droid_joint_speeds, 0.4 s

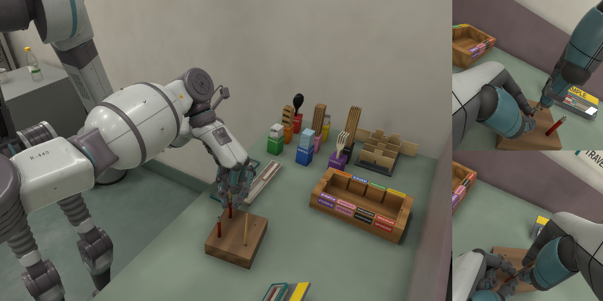R joints 83 -3 -90 96 32 -102 102, 557 301 153, 0 1 -100, 99 -15 0, 0, tips 21 46 153, 25 70 155, 9 56 79. L joints -2 12 21 119 55 -50 31, 552 311 86, 44 -75 -50, -86 -50 0, 0, tips 22 -47 153, 25 -71 154, 9 -56 79. Torso joints 533. Camera 976 -158 706, -56 59 -58, 73 68 0

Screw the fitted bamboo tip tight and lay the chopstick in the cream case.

[0.05, 0.07, -0.04, 0.07, 0.02, 0.20, -0.17, 1.00, 0.001, -0.010, 0.001, -0.003, 0.007, 0.001, 0.000, 0.000, 0.000, 0.00, 0.00, 0.00, 0.00, 0.01, 0.00, 0.00, 1.00, 0.000, 0.000, 0.000, 0.000, 0.000, 0.000, 0.000, 0.000, 0.000, 0.000]
